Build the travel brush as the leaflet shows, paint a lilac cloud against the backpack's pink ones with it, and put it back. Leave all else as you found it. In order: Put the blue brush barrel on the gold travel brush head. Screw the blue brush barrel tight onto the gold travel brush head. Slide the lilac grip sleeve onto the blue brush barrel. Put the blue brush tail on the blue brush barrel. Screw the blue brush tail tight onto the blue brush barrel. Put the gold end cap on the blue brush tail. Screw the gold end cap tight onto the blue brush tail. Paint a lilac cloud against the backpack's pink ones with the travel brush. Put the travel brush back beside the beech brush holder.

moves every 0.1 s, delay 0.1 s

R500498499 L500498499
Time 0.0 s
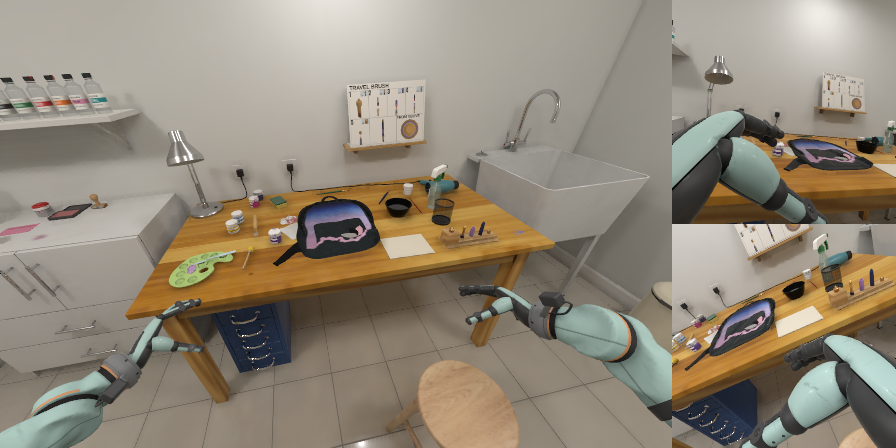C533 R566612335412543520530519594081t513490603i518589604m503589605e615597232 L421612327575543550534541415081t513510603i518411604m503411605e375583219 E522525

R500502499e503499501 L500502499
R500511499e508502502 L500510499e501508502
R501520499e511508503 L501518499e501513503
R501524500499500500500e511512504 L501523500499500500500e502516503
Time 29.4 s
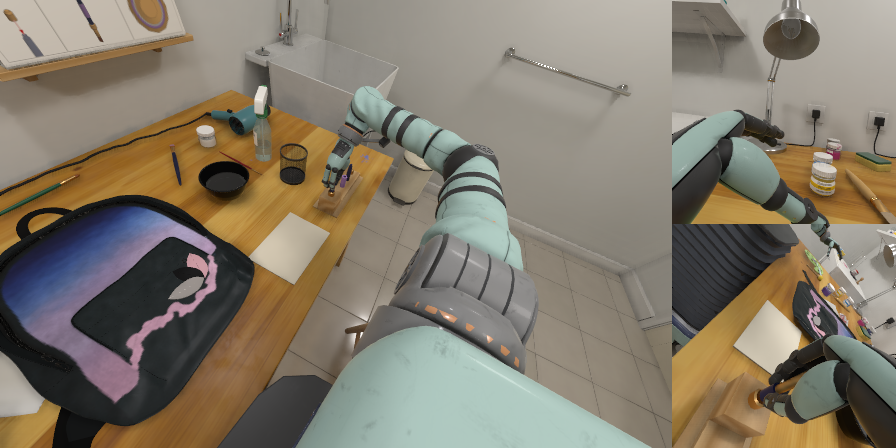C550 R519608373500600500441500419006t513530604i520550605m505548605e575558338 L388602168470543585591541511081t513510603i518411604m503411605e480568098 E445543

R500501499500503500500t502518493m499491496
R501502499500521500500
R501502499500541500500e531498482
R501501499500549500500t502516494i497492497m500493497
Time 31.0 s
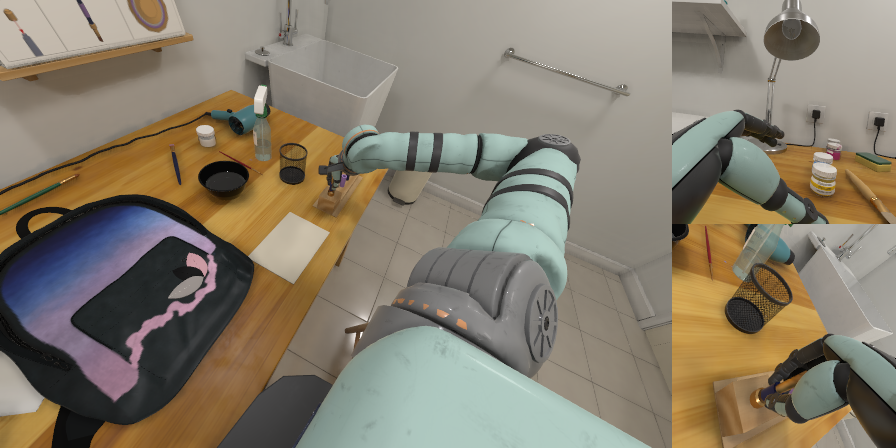C550 R519609373500600500489500599005t512531604i520549605m505548605e589542329 L388602168470543585591541512081t513510603i518411604m503411605e479568098 E445543

R500501501501515499500t504518493
Rm499492496
Rt504516494i498491496
Rt504515495i498491497m499493497
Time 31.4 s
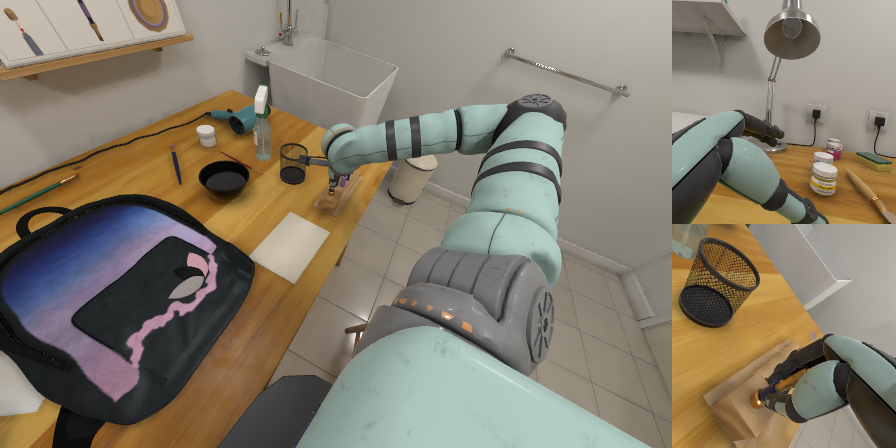C550 R519609373500600501520499598005t512531604i521549605m506548605e581534333 L388602168470543585591541512081t513510603i518411604m503411605e480568098 E445543

hold
Rt503511497i498494498m500495498
Rt501503499i499498499m500499499
R501500500t500499500i500501500m500501500
R501499500t500499500i500501500m500502500
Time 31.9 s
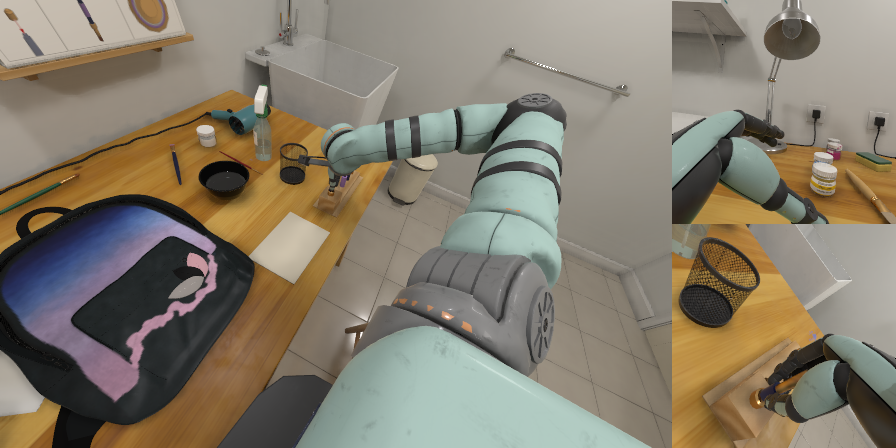C550 R519609373500600500520500598006t512530604i521549605m505548605e580534333 L388602168470543585591541511081t513510603i518411604m503411605e480568098 E445543

R501499500500496500500t500499500i500502500m500502500
R500498500499477500500t500498500i500503500m500503500e526523488
R500498499499458500500t501495500i500505500m500506500
R502498499500450501500m500506500
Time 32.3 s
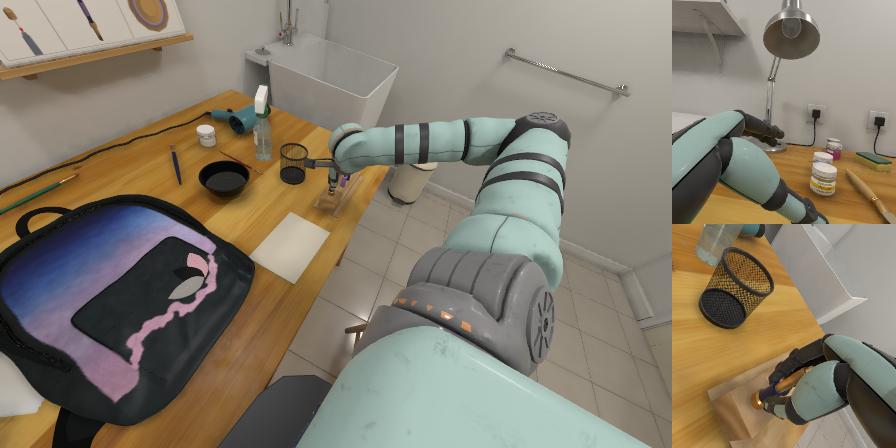C550 R519608373500600499505501600010t511528604i521552605m505550605e586538331 L388602168470543585591541511081t513510603i518411604m503411605e480568098 E445543

R502498500501449501500m500504500e527520477
R502499500500449501500i499500500
R500498500500449501500
R500497501501450501500
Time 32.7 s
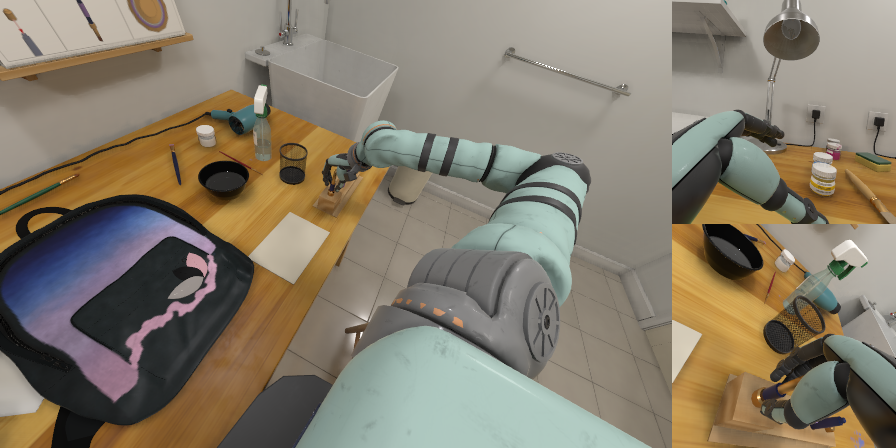C550 R519609373501600499427502569019t512524604i520555605m505555605e597548322 L388602168470543585591541511081t513510603i518411604m503411605e479568098 E445543

R501497501500450501500e494523507
R500497500499449501500
R499497499499448501500
R499498500500448501500
